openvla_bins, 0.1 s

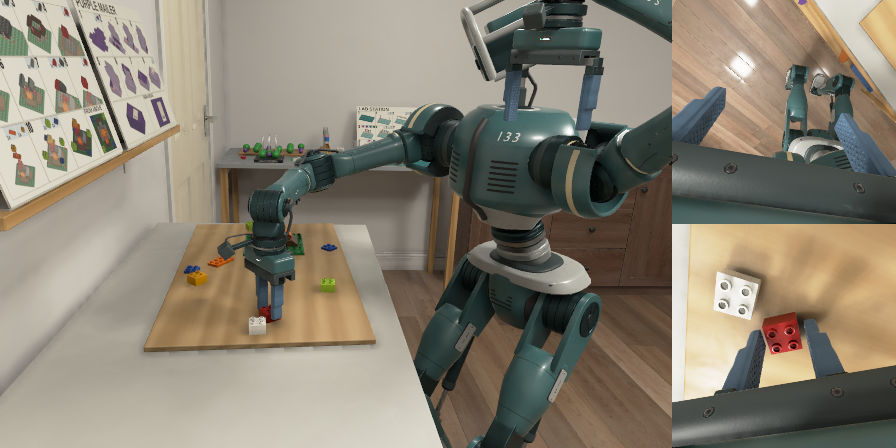R -131 166 1071, -3 96 29, -63 -24 74, 40. L 304 -156 790, -3 96 29, -58 -25 78, 110. Base. Camera 1310, 3 -96 -29

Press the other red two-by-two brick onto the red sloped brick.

128 128 128 128 128 128 40 128 128 128 128 128 128 255 128 128 128
